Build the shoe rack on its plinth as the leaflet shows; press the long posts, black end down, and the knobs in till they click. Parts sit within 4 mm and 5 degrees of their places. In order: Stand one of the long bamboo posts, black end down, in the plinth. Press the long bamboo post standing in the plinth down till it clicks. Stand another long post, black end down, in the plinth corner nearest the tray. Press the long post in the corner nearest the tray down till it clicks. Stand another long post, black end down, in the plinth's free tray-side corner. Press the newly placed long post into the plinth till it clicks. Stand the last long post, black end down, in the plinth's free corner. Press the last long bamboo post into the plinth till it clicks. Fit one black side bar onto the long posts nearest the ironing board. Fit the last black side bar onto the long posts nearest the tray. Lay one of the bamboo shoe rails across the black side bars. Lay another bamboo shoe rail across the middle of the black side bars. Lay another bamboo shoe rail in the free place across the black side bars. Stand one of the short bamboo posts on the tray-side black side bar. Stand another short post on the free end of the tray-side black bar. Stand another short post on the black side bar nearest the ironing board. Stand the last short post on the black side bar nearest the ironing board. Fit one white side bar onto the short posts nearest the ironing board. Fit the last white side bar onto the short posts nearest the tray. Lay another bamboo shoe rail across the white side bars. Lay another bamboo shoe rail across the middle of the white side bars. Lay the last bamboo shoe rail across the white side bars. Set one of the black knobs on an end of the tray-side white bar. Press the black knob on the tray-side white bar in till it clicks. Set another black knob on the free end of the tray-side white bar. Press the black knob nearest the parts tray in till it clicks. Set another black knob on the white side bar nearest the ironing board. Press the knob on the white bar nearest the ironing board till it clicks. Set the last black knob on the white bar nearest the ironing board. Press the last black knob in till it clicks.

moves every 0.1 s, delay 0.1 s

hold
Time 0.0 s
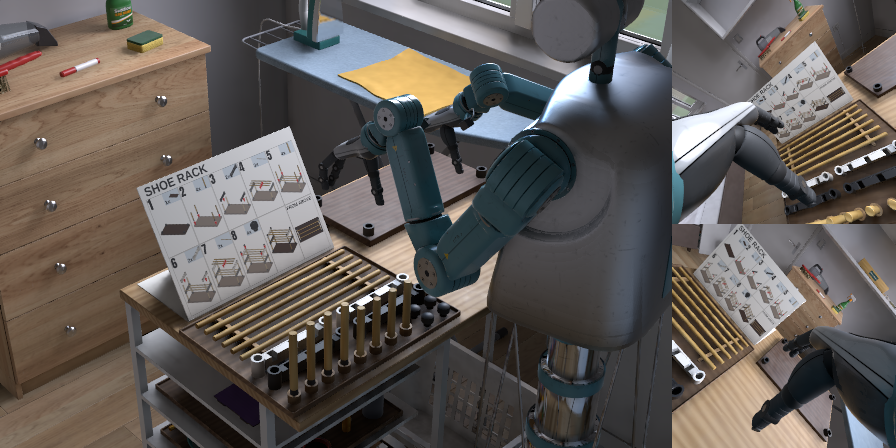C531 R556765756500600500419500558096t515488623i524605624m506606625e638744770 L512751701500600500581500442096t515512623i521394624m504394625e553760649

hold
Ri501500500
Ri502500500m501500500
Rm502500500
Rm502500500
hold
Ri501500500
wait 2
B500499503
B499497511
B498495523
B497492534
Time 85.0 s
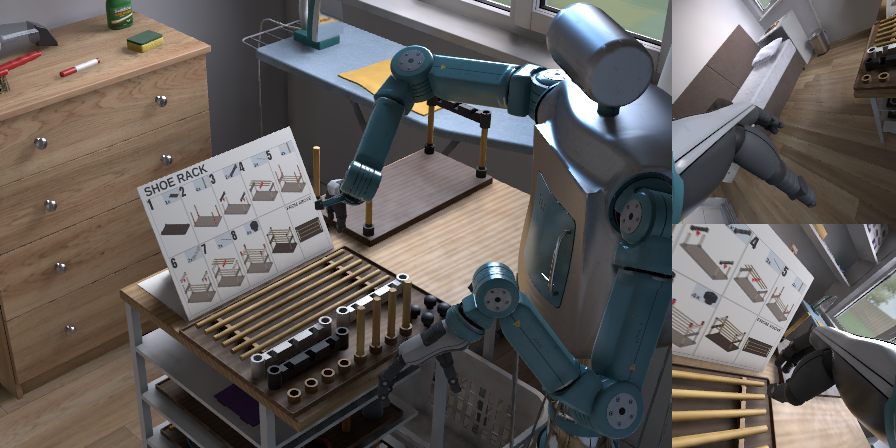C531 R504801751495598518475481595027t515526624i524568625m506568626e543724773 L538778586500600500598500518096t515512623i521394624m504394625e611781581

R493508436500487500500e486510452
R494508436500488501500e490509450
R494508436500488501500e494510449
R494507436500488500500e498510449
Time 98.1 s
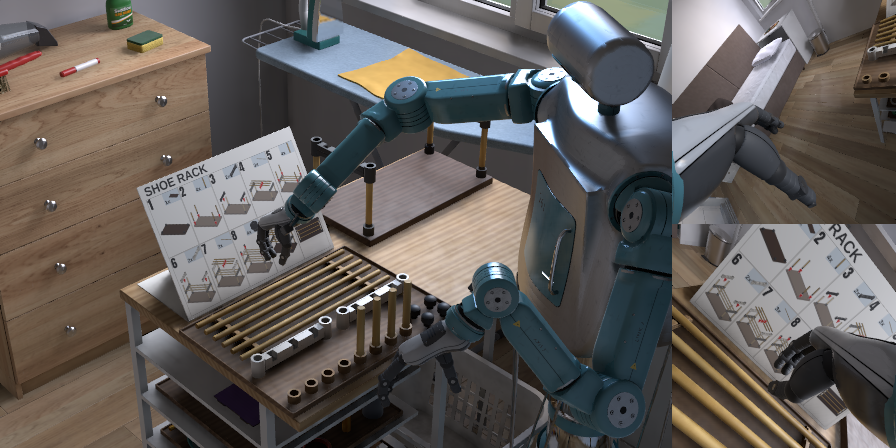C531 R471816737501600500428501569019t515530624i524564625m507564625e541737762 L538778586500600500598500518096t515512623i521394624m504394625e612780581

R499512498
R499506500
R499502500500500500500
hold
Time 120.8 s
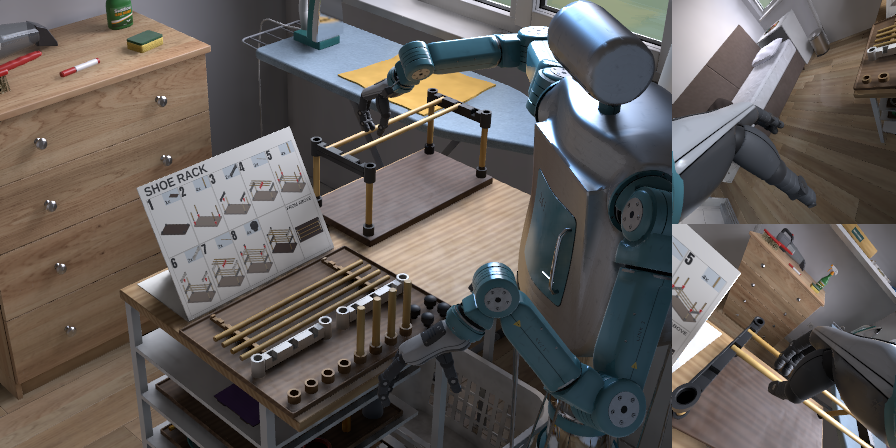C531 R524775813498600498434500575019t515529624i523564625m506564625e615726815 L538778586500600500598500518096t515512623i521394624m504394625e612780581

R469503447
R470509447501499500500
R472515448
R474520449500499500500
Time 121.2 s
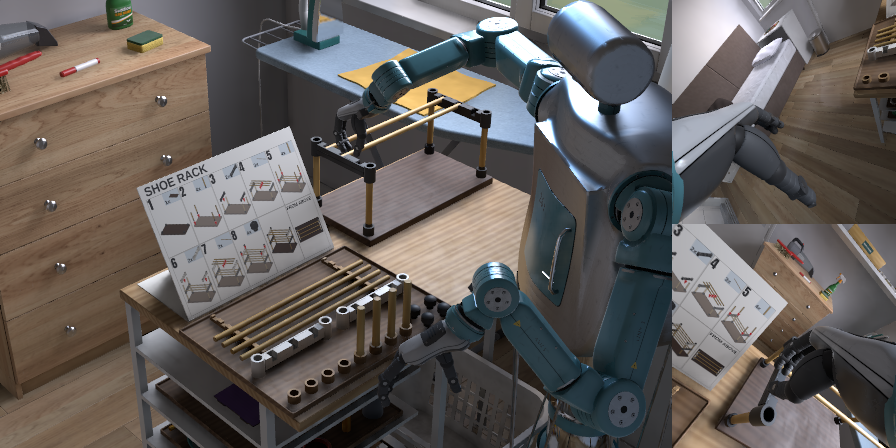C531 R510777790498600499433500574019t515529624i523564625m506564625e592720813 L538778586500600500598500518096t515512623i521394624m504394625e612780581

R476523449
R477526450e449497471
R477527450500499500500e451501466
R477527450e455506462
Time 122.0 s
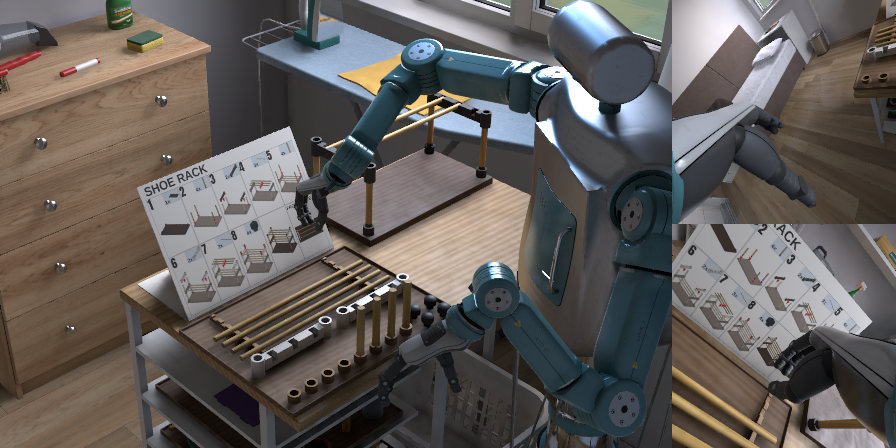C531 R490801747500600500431500573019t515529624i523564625m506564625e551723784 L538778586500600500598500518096t515512623i521394624m504394625e612780581

R480531455e477519450
R484531463
R488530472
R492525483
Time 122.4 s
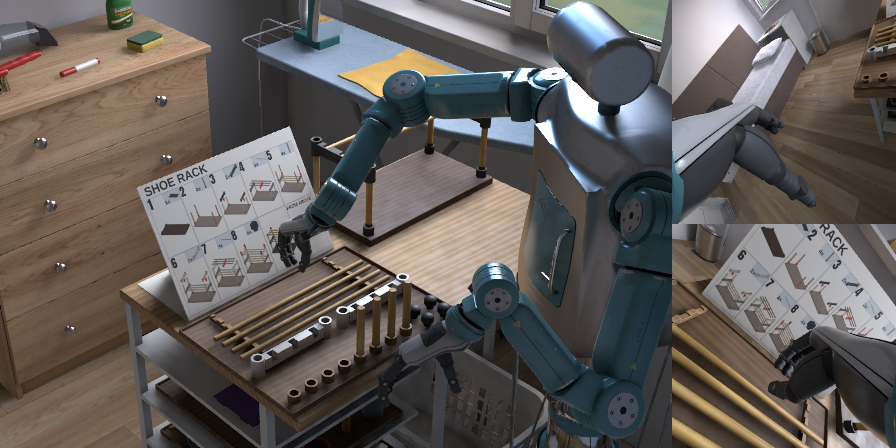C531 R482814728500600500431500572019t515529624i523564625m506564625e541732763 L538778586500600500598500518096t515512623i521394624m504394625e612780581

R496518492
R498511498
R499505500
R500502500
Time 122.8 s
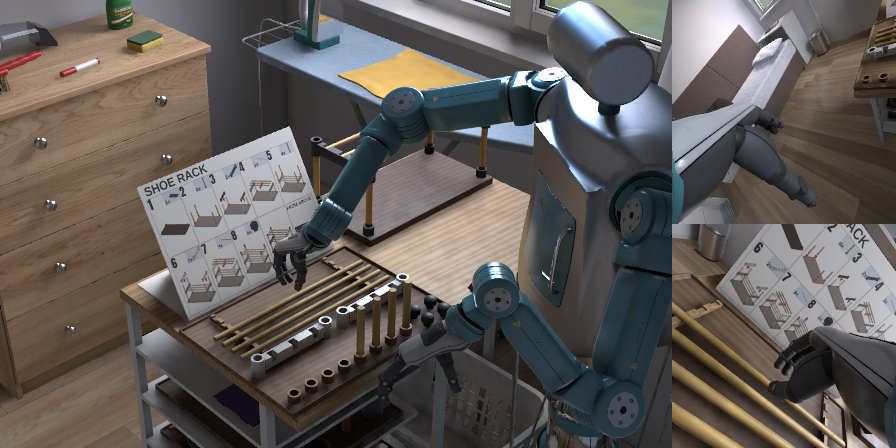C531 R480821725500600500431500572019t515529624i523564625m506564625e540738756 L538778586500600500598500518096t515512623i521394624m504394625e612780581

hold
hold
hold
R499503501
R498507501
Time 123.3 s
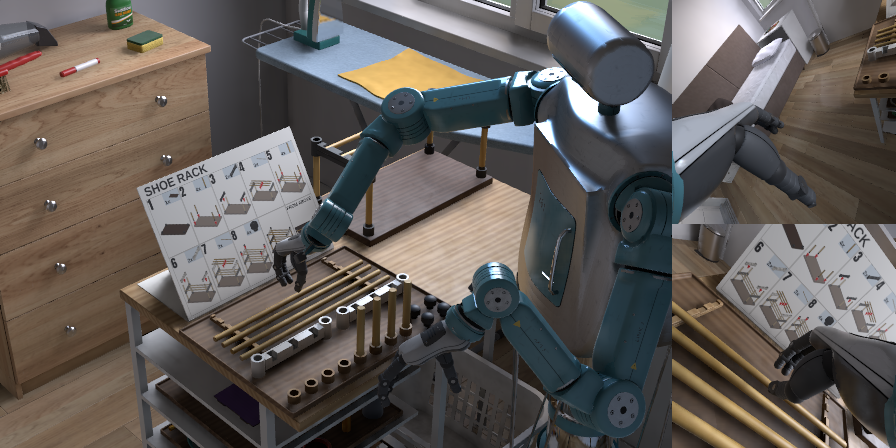C531 R480822725500600500431500572019t515529624i523564625m506564625e540738756 L538778586500600500598500518096t515512623i521394624m504394625e612780581

R499512501500500499500
R499514501
R500514500
R500512500t500503500i500497500m500497500
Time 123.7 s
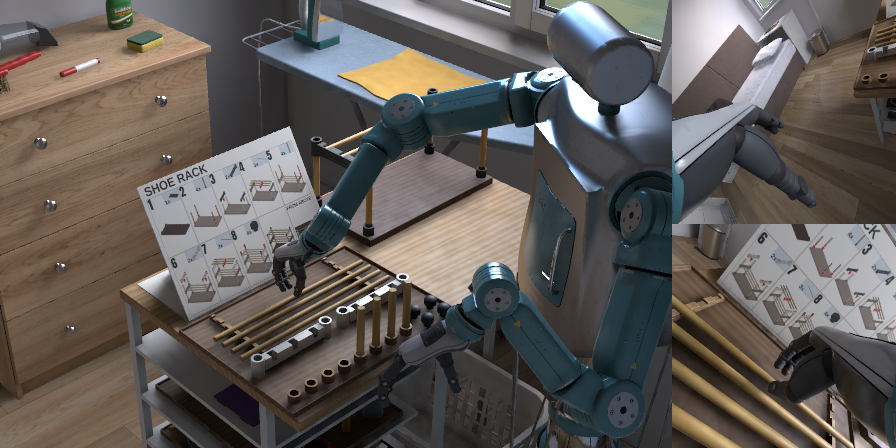C531 R480826725501600500431501572019t515529624i523564625m506564625e540741754 L538778586500600500598500518096t515512623i521394624m504394625e612780581

R501509499t500506500i500495500m500495500
R501504498m500495500
Rt500505500i500495500m500495500
R501501500t500505500i500495500m500494500
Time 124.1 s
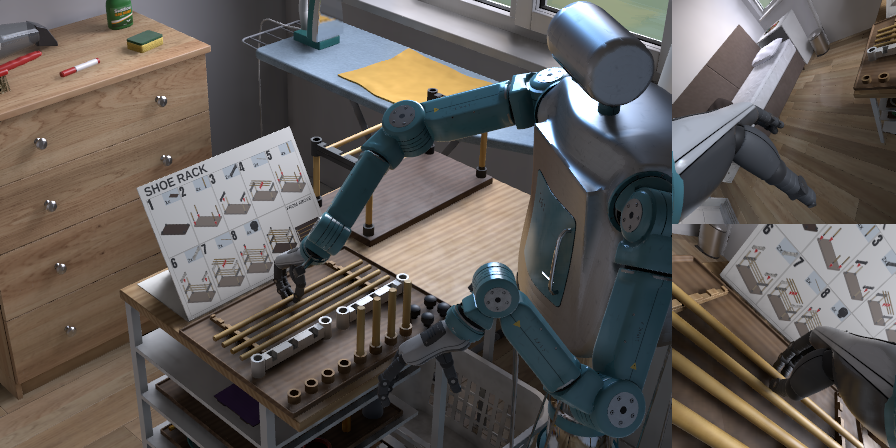C531 R480830725501600500431501572011t515534625i523560625m506560626e541744752 L538778586500600500598500518096t515512623i521394624m504394625e612780581

Rt500501500i500499500m500499500
Rt501507498i500498499m500497498
Rt502513495i499495497m500494496
Rt502517494i499493497m500492496
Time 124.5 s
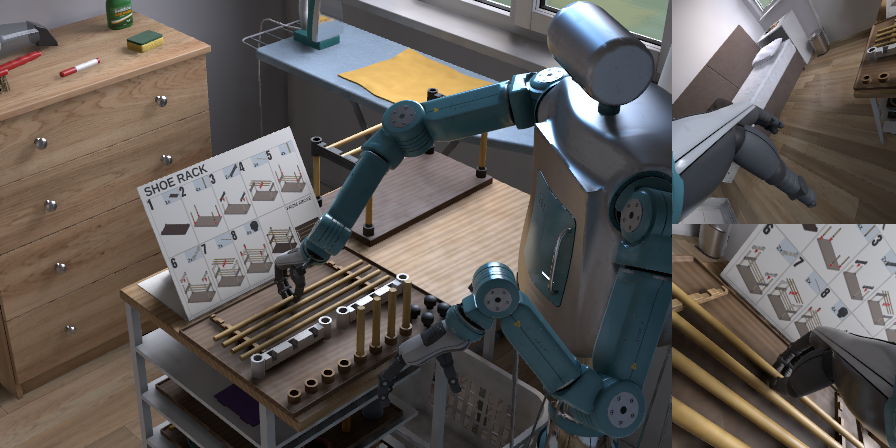C531 R480830725500600500431501572009t515535625i524558626m506558626e541744752 L538778586500600500598500518096t515512623i521394624m504394625e612780581

hold
Ri499492497m499492496
R499498500
R500492500i498492498e498492502
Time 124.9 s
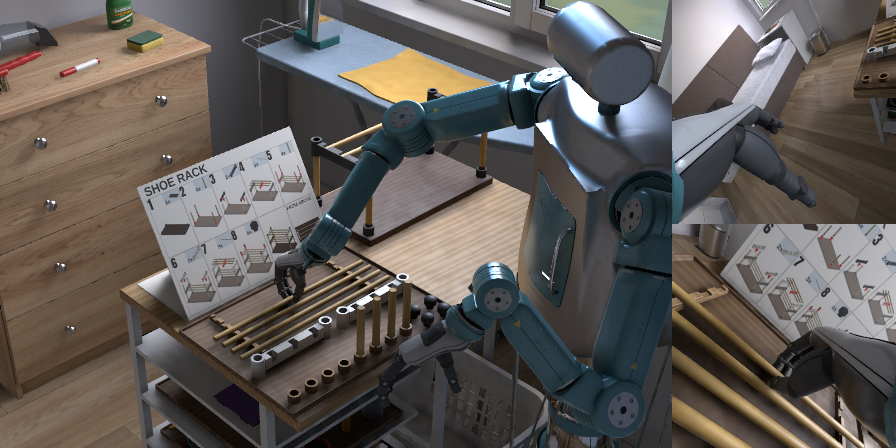C531 R480830725501600500431501572007t515536624i524558625m507558625e541744752 L538778586500600500598500518096t515512623i521394624m504394625e612780581

R501485502e497487507
R505476507
R511469513
R518464521
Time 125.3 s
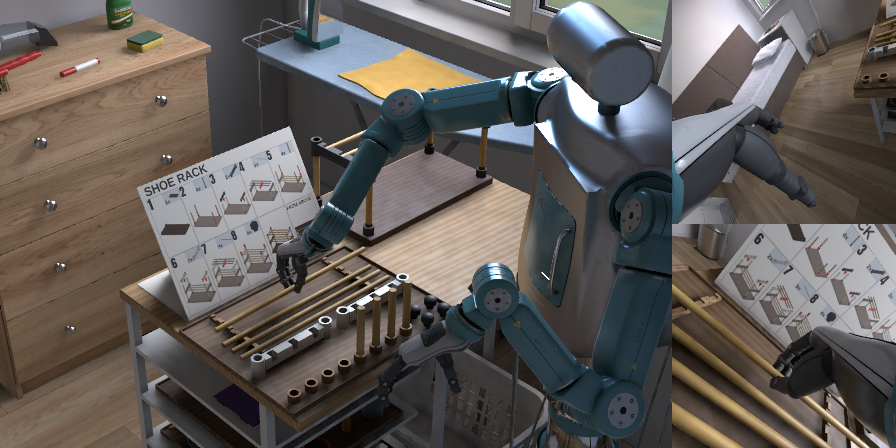C531 R482822727500600500431500572007t515536624i524558626m506558625e540739756 L538778586500600500598500518096t515512623i521394624m504394625e612780581

R525462529500501500500
R529462535e516474546
R531463537501501499500e522473547
R533465539501502499500e527479545
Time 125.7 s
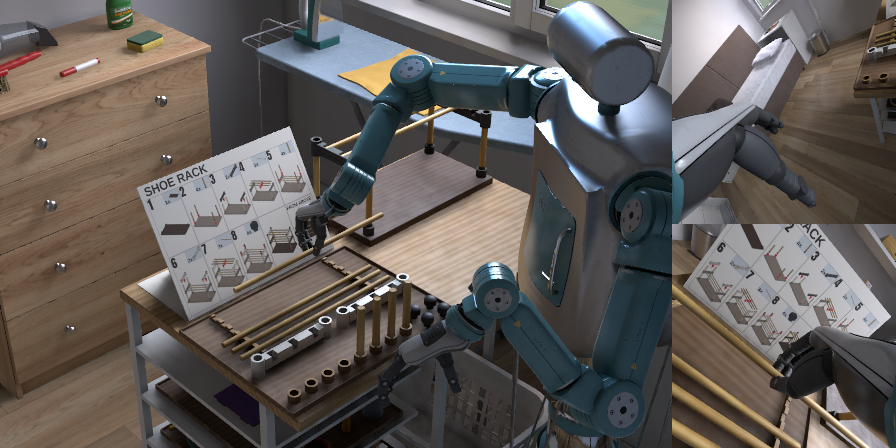C531 R493806740499600500432500573007t515536624i524558626m506558625e545728775 L538778586500600500598500518096t515512623i521394624m504394625e612780581

R533465539500502499500e533482545
R533465540e539484544
R533466541500501499500
R532467541
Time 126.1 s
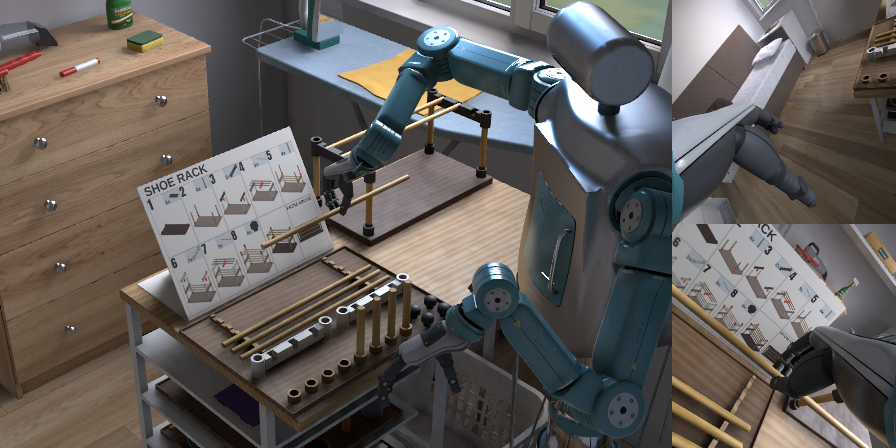C531 R507791757499600500433500574007t515536624i524558626m506558625e559720794 L538778586500600500598500518096t515512623i521394624m504394625e612781581

R532469542
R531472546
R529476549
R528482551
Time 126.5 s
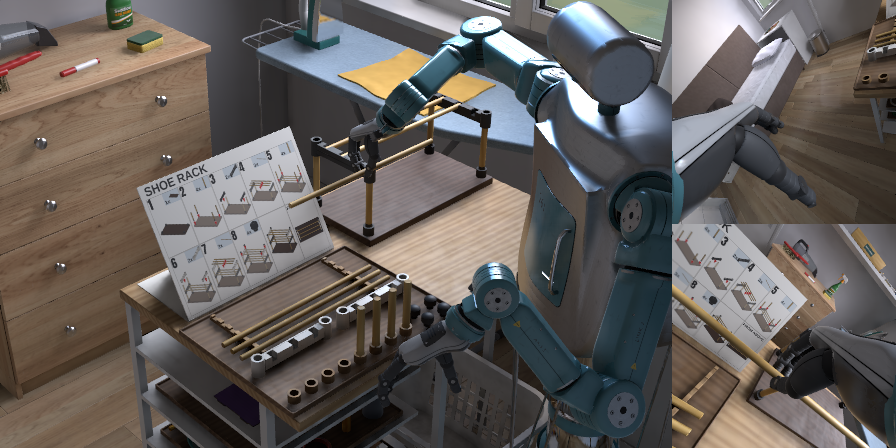C531 R521778776500600500433500574007t515536624i524558626m506558625e583719810 L538778586500600500598500518096t515512623i521394624m504394625e612780581

R528487553
R529492554501499499500e564518504
R530495554e560517498
R530497553500499500500e557515493
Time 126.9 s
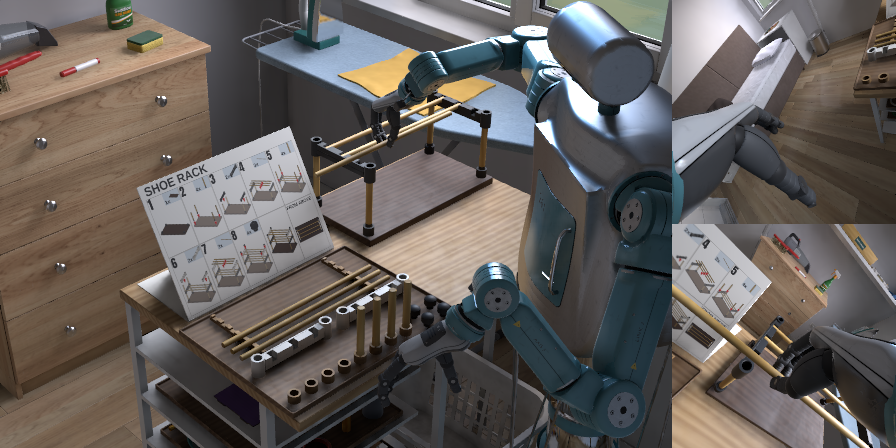C531 R533772799500600500433500574007t515536624i524558626m506558625e612725815 L538778586500600500598500518096t515512623i521394624m504394625e612780581

R531499552500499500500e551513489
R530501550501499500500
R528504546501499500500
R523508538501499500500
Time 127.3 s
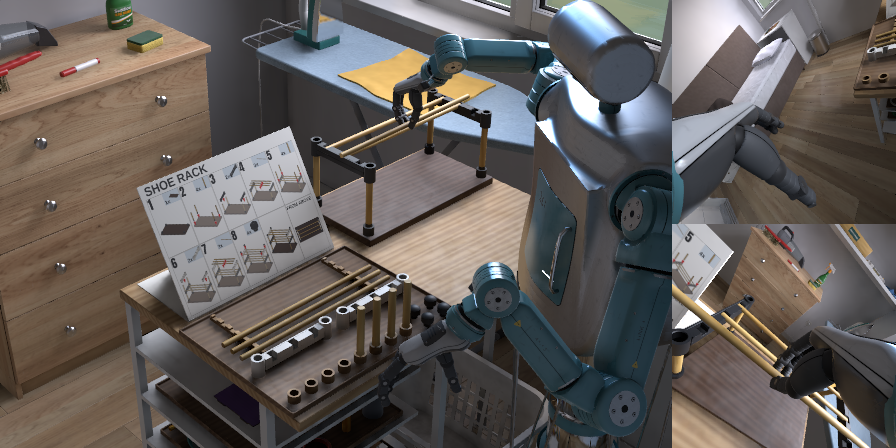C531 R547772821500600500431500573007t515536624i524558626m506558625e634731810 L538778586500600500598500518096t515512623i521394624m504394625e612780581

R517512528500499500500
R511514517
R506514509t501516494i499492497m500493497e504505497
R502509504e503506498
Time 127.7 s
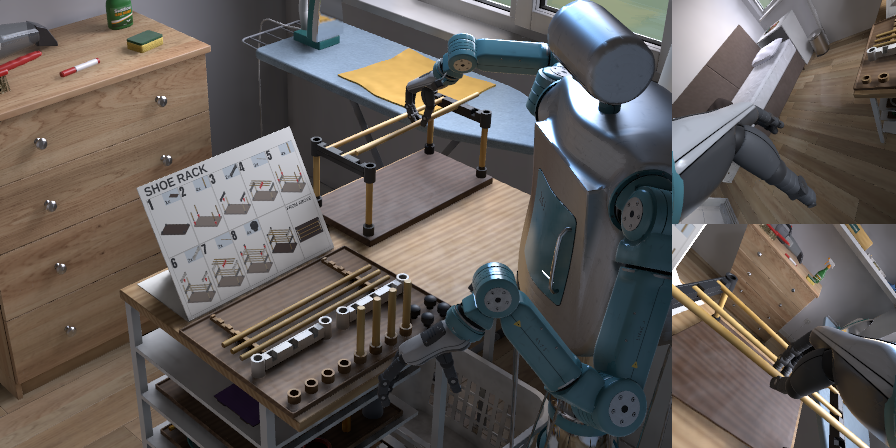C531 R553778831500600500431501572007t515536624i524558626m506558625e643732807 L538778586500600500598500518096t515512623i521394624m504394625e612780581

R500504501
hold
hold
R500500500
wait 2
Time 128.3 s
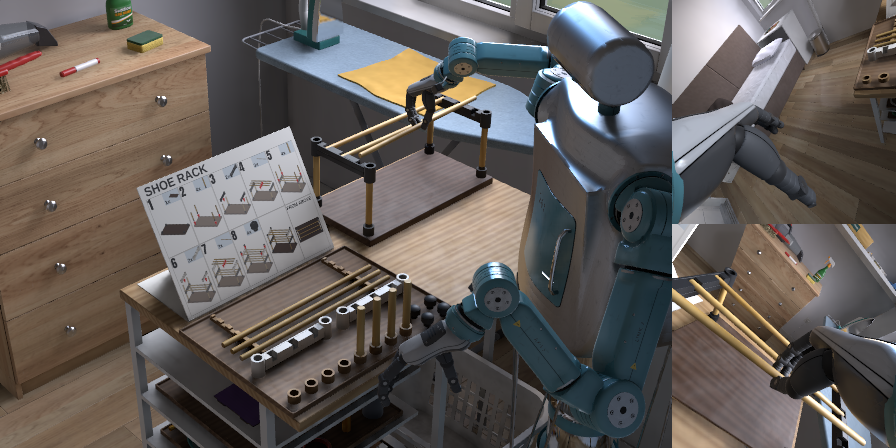C531 R553779832500600500431500572006t515536624i524557625m507558625e643733806 L538778586500600500598500518096t515512623i521394624m504394625e612780581

R499503499498502502500
R498506498496503504500
R499508499496502504500
R501509500
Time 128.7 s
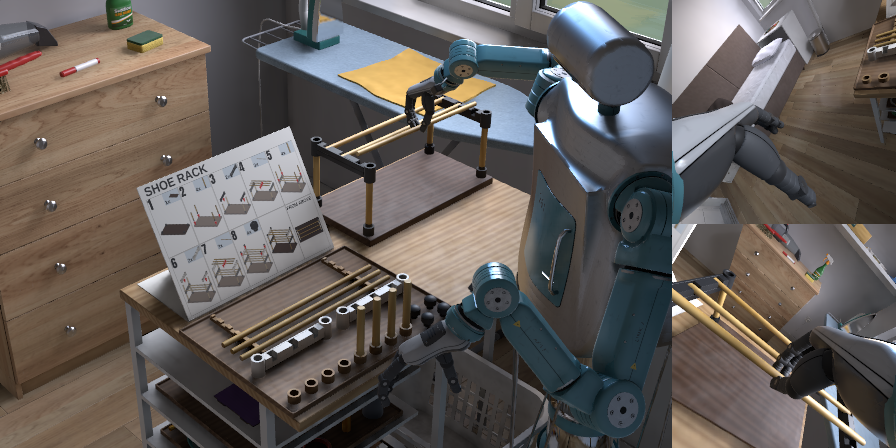C531 R553781831497600496433500574006t515536624i524557625m507558625e644734806 L538778586500600500598500518096t515512623i521394624m504394625e612780581

R501507501499500501500
R501505501
hold
hold
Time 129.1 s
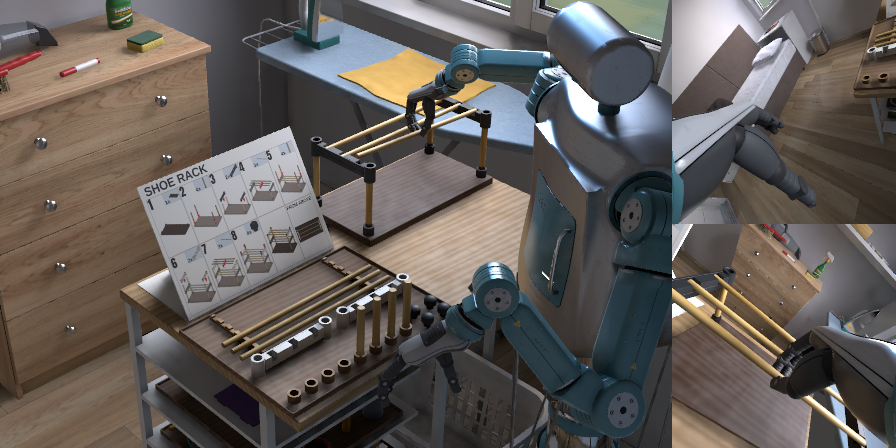C531 R553784832495600495433501574006t515536624i524557625m507558625e645735805 L538778586500600500598500518096t515512623i521394624m504394625e612780581

hold
R501501502
R502503503501501500500t503516494
R502505502502501499500
R500507500502500498500
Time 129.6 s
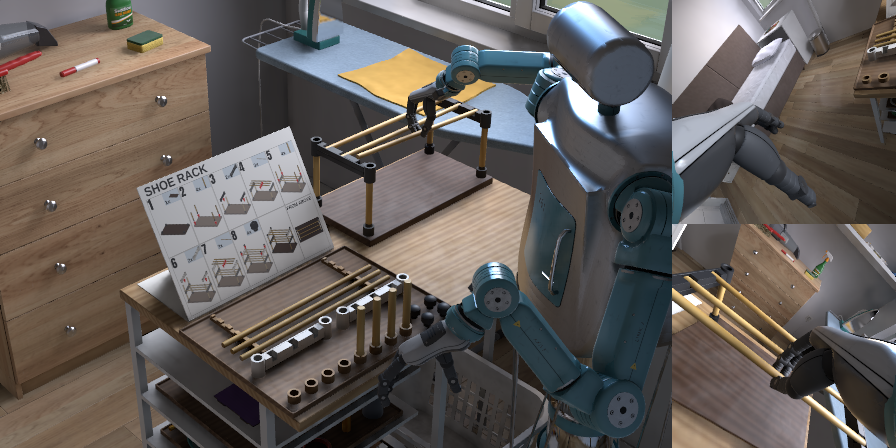C531 R554785833495600496433500575006t515536624i524557625m507558625e645735805 L538778586500600500598500518096t515512623i521394624m504394625e612780581

R499507499502500497500
R499506499
R499503499501500499500
hold
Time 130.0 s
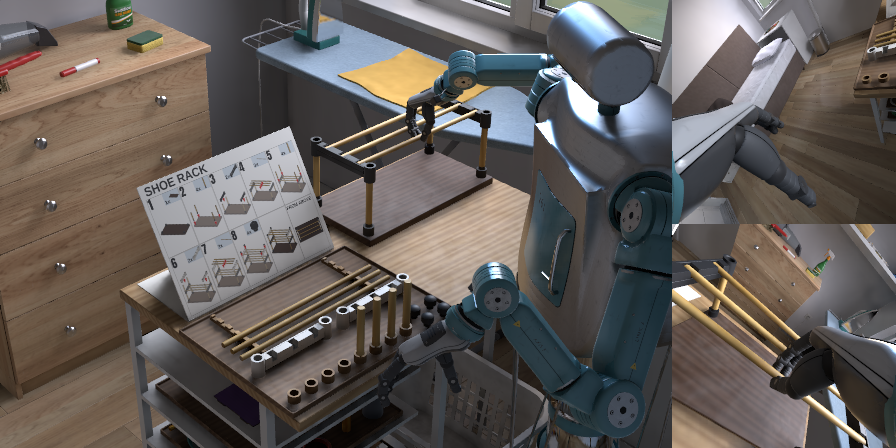C531 R554788832499600498433500575006t515536624i524557625m507558625e644735806 L538778586500600500598500518096t515512623i521394624m504394625e612780581

R499501499
hold
R500500500
hold
Rt502512496i498494498m499495498
R500499500t501504499i499498499m500498499
R500498500t500499500i500501500m500501500
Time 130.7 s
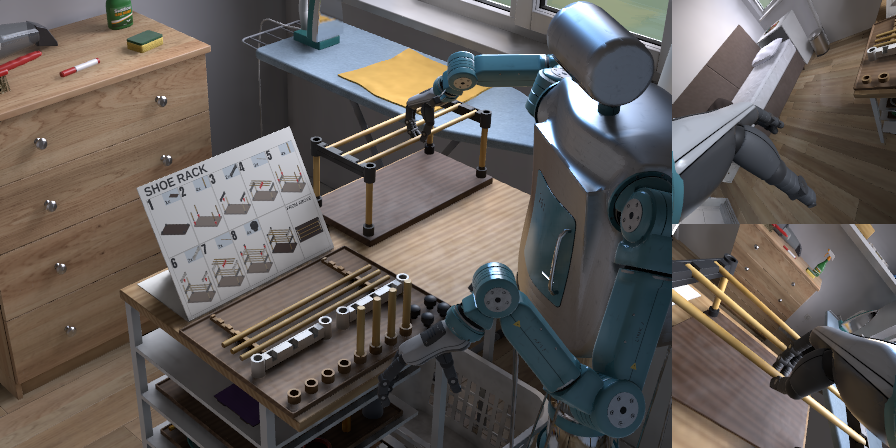C531 R553788832499600499433500574007t515536624i524557625m507558625e643735806 L538778586500600500598500518096t515512623i521394624m504394625e612780581

Rt500499500i501501500m500501500
Rt500499500i500502500m500502500
Rt500498500i500502500m500502500
Rt500496500i500505500m500504500
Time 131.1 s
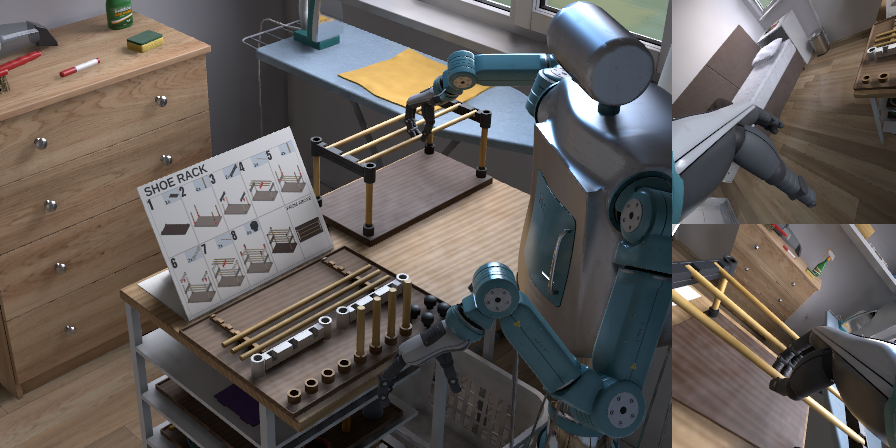C531 R553787832499600499433500575011t515533624i524559625m507560626e643735806 L538778586500600500598500518096t515512623i521394624m504394625e612780581

Ri500504500
Rt500499500i500501500m499501500
R499494499t500495500i500505500m499505500
R498486497t500494500i500507500m500507500
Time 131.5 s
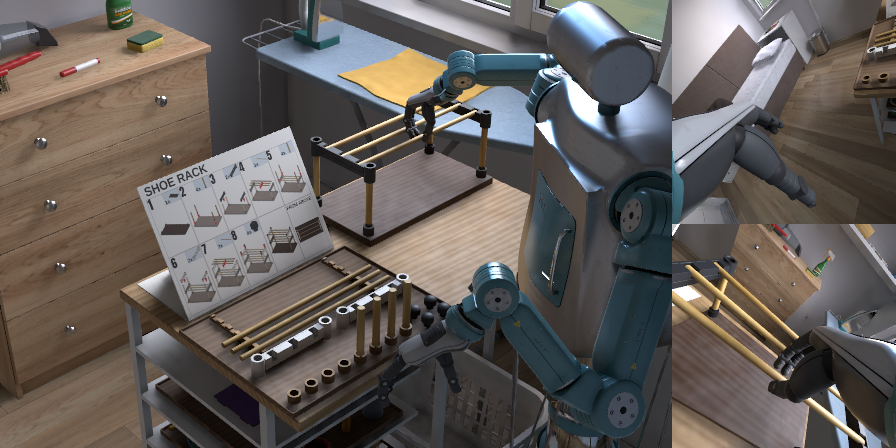C531 R553787832499600499433500575018t515530624i524563625m507563626e643735806 L538778586500600500598500518096t515512623i521394624m504394625e612780581

R494481491500498500500e497498502
R489479482500496500500e492497504
R482481470500493500500e486497506
R475485459500491500500e478497509
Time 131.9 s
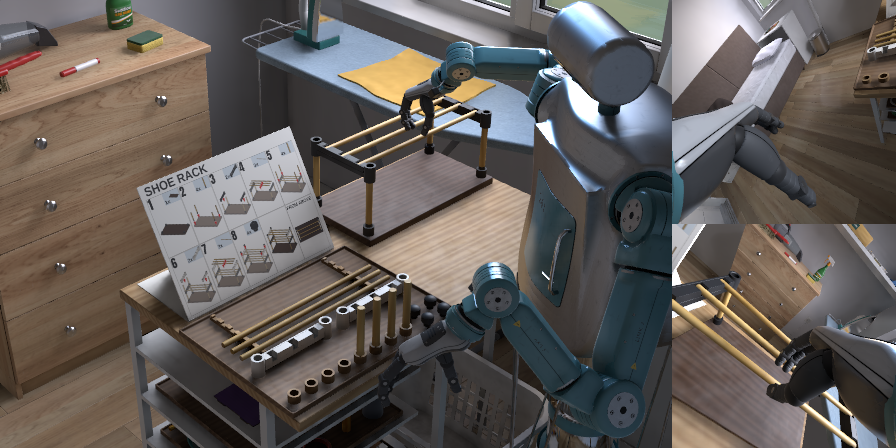C531 R551780828499600498431500573030t515525624i524570625m507570626e642734807 L538778586500600500598500518096t515512623i521394624m504394625e612780581

R471490452500490500500
R469494448500489499500
R468495445500488499500
R468497444500488500500
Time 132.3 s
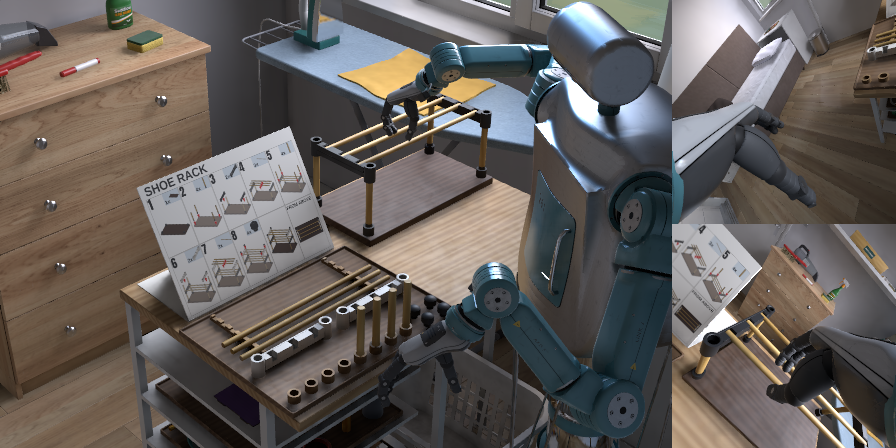C531 R539775808499600499421500562030t515524624i524570625m507570626e630731812 L538778586500600500598500518096t515512623i521394624m504394625e612781581

R469499444500489500500
R470502444500489500500
R473504443500488500500
R476506441499488500500
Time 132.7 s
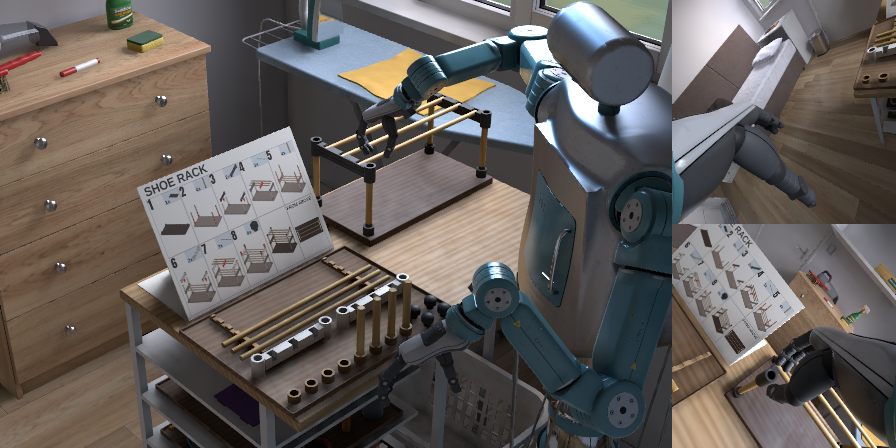C531 R525774784500600499412500547030t515524624i524570625m507570626e607724815 L538778586500600500598500518096t515512623i521394624m504394625e612780581

R480508440499489501500
R485509439500489501500e444486482
R490509437500489500500e445485477
R494507437500489500500
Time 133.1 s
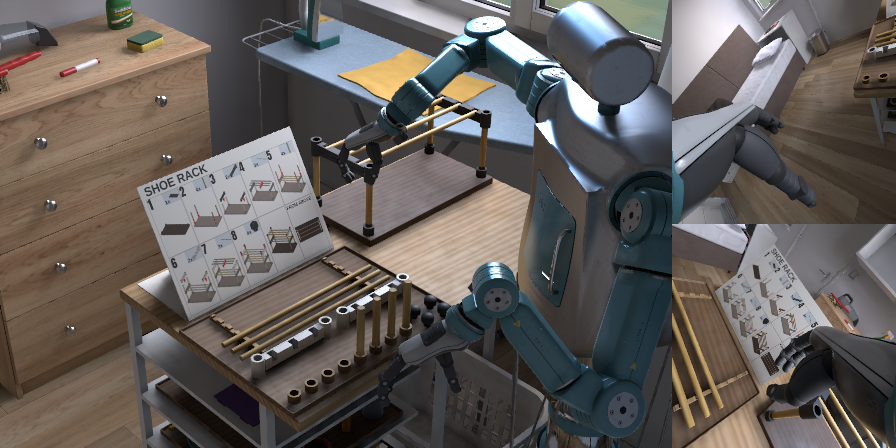C531 R516778757500600500405500531030t515524624i524570625m507570626e582718809 L538778586500600500598500518096t515512623i521394624m504394625e612780581

R498507437500489500500
R500507437499489500500
R502507437499489500500e456494456
R503507436500489500500
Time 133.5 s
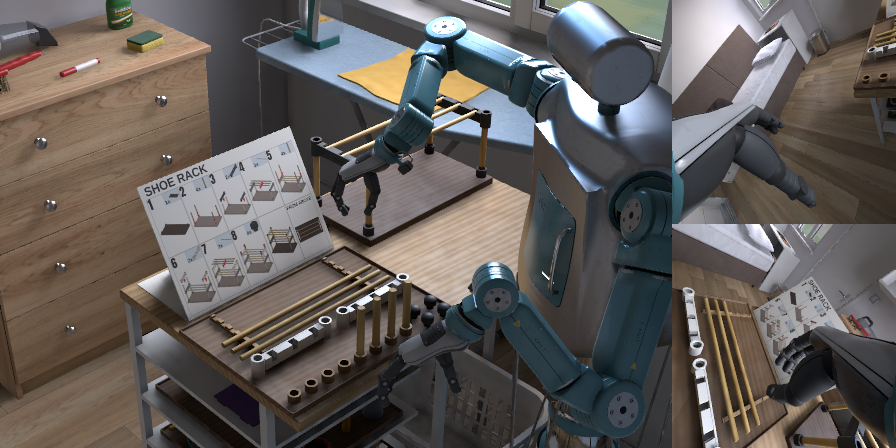C531 R514781730500600500401500515030t515524624i524570625m507570626e560715795 L538778586500600500598500518096t515512623i521394624m504394625e612780581

R503507436500489500500
R503508437499489500500
R503509439499490500500e475504448
R504511442500490500500
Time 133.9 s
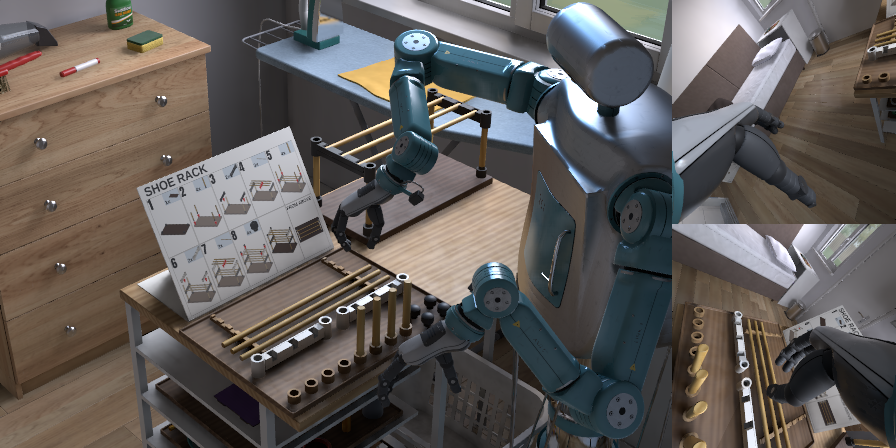C531 R515784702500600500400500499030t515524624i524570625m507570626e544715773 L538778586500600500598500518096t515512623i521394624m504394625e611781581

R503515451500491501500
R502517462499493501500
R501517476499496500500
R501515487500498500500
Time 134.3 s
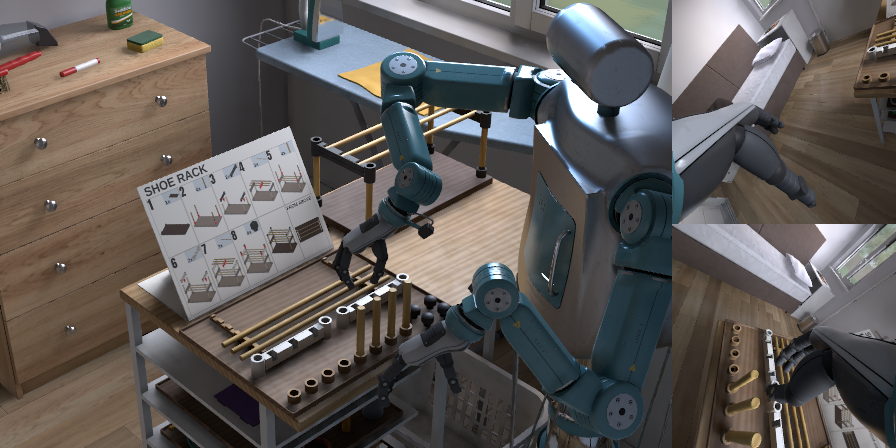C531 R516791680500600500401500486031t515524624i524570625m507570626e537719754 L538778586500600500598500518096t515512623i521394624m504394625e611781581

R500511495
R500505499
R500502500e500497500
hold
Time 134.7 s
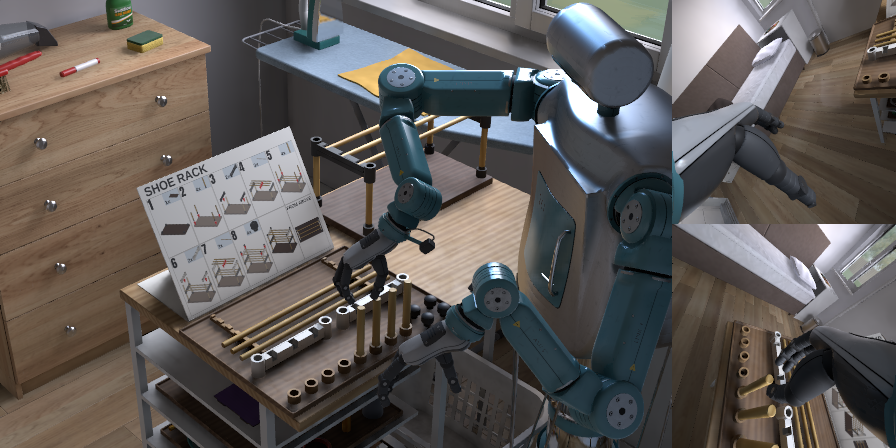C531 R517795677500600500401500484031t515524624i524570625m507570626e536723750 L538778586500600500598500518096t515512623i521394624m504394625e611781581

hold
hold
hold
R499503500
R499508499500499500500
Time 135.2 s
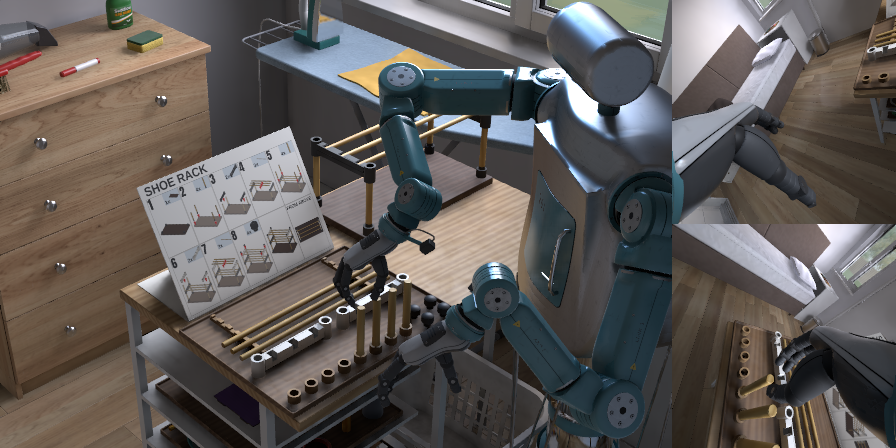C531 R517796677500600500401500484031t515524624i524570625m507570626e536722750 L538778586500600500598500518096t515512623i521394624m504394625e612781581

R499513499
R499516500t500504500i500497500m500496500
R500516500t500506500i500495500m500494500
R500514500i500495500m500494500
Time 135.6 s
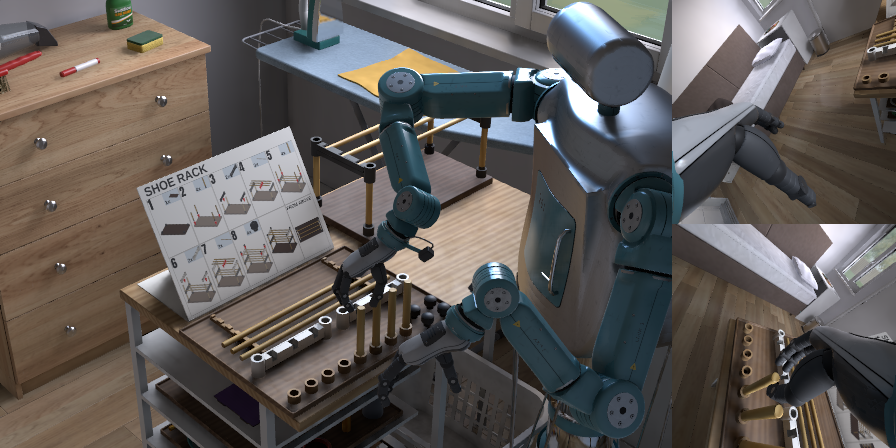C531 R516801677500600500401500483029t515525624i524569625m507569626e536725749 L538778586500600500598500518096t515512623i521394624m504394625e612781581

R500509500t500505500i500495500m500494500
R500505500t500504500i500495500m500494500
Rt500504500i500494500m500494500
R500501500t500504500i500494500m500494500
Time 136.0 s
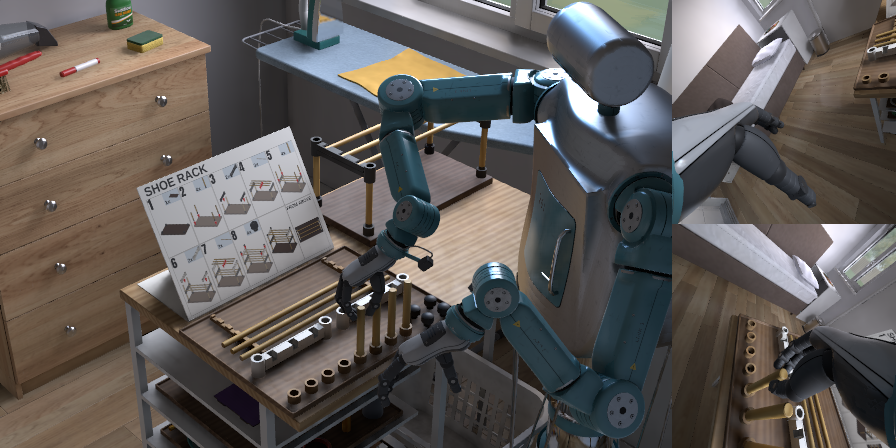C531 R516805676500600500401500483015t515532624i524563626m507561626e537728748 L538778586500600500598500518096t515512623i521394624m504394625e612781581

Rt500505500i500494500m500494500
Rt500501499i499498499m500498499
Rt501506498i499498499m499498498
Rt501510496i499496498m499497497
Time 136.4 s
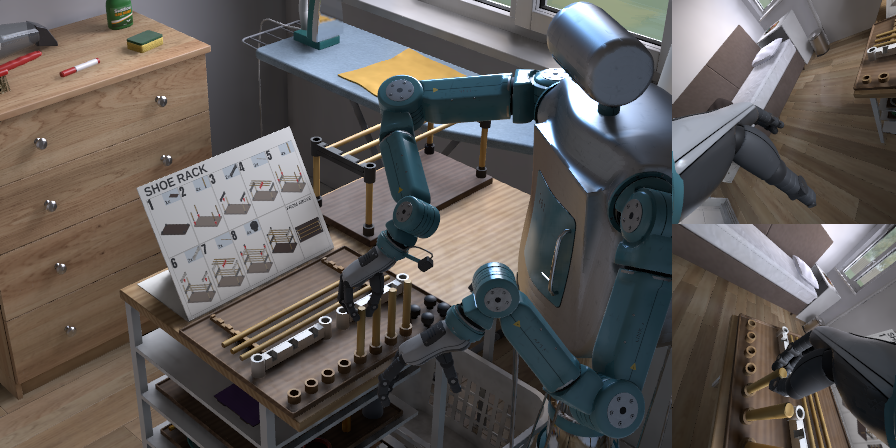C531 R516805676500600500401500483009t515533625i525558626m507556626e537728748 L538778586500600500598500518096t515512623i521394624m504394625e612781581

Rt501512496i499495498m499496498
Rt501511497i499494498
R500498500
R500492500t501509498i498493498
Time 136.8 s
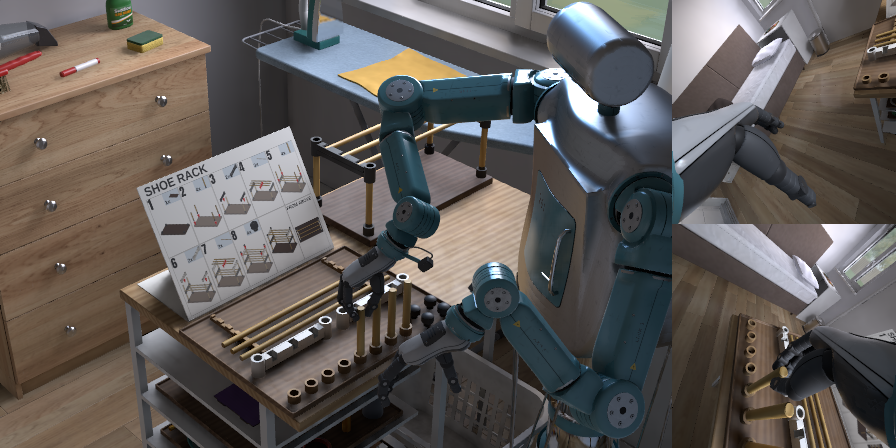C531 R516805676500600500401500483007t515535624i525559626m506555625e537728748 L538778586500600500598500518096t515512623i521394624m504394625e612781581

R499485501
R496479505e500484508
R492474511500501500500e501480514
R488473523500502500500e504480525
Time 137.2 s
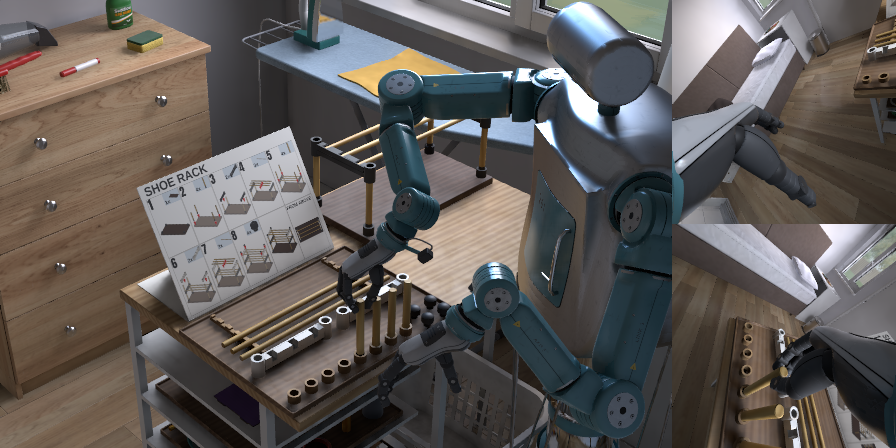C531 R515799677500600500401500484007t515535624i524559626m506555625e537724750 L538778586500600500598500518096t515512623i521394624m504394625e612780581

R487474535500502500500e508481536
R487475546500502500500e514483547
R488477553500503500500e519484550
R490478556500503500500e525486552
